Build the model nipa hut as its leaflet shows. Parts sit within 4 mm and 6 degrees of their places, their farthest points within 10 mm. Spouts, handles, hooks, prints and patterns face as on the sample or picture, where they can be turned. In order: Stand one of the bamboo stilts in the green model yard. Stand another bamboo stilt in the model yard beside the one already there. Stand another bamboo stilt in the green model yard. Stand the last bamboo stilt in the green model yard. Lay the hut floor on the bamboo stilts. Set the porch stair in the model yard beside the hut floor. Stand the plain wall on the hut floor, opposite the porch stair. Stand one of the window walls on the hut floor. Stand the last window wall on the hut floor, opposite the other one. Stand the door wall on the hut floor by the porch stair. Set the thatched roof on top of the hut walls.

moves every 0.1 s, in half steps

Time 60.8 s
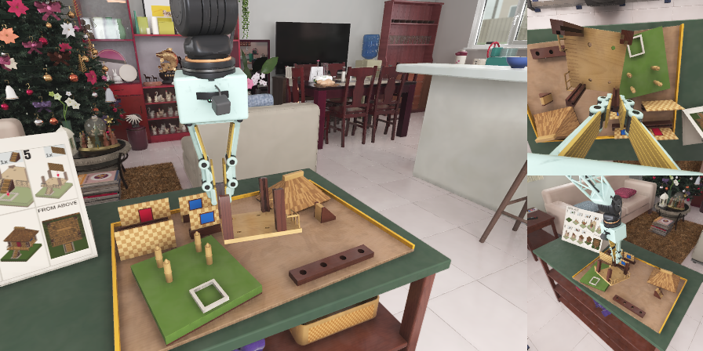C523 R482569389500599510402502479016e524409300

R484500503505538494500
R484500503508538495500
R486500503508540495500
R486498501508540495500
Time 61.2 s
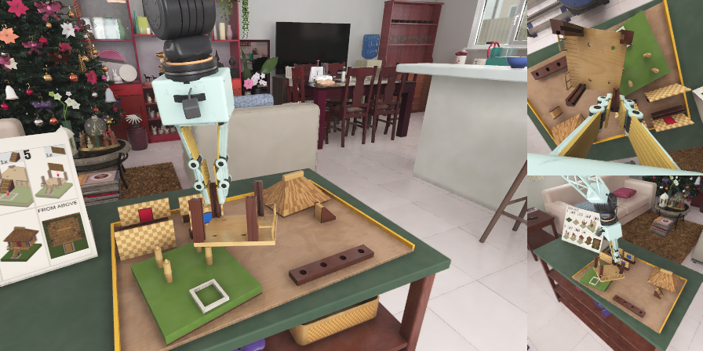C523 R479569390507599513400506506016e519411300

R484500503508538495500
R484500503510544495500
R480500504512554495500
R476500504516560495500
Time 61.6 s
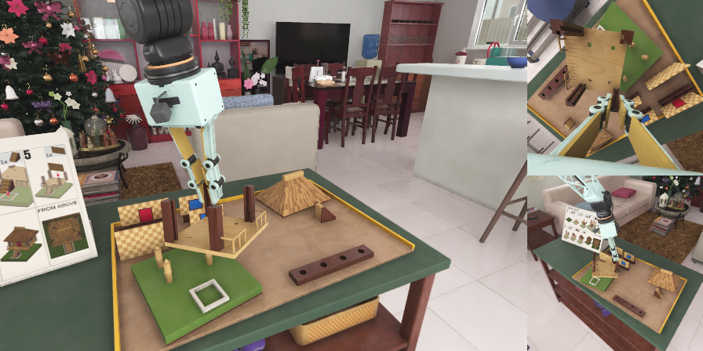C523 R475569390515598516410507542016e513413299

R476500504518562495500
R476502504520560494500
R480506504518548495500
R486514501514534497500
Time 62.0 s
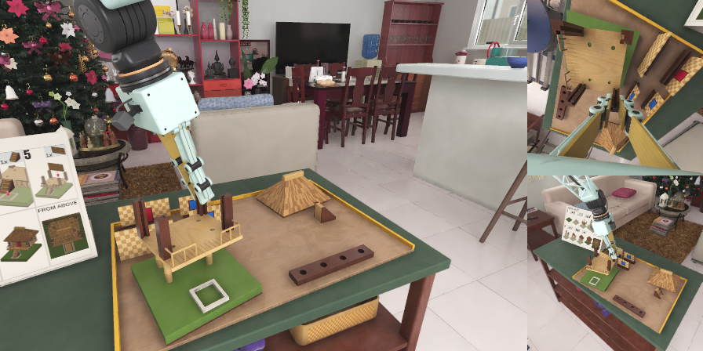C523 R470569391526595519434502575016e505418299

R494514500508518499500
R498514500
R500508500
hold
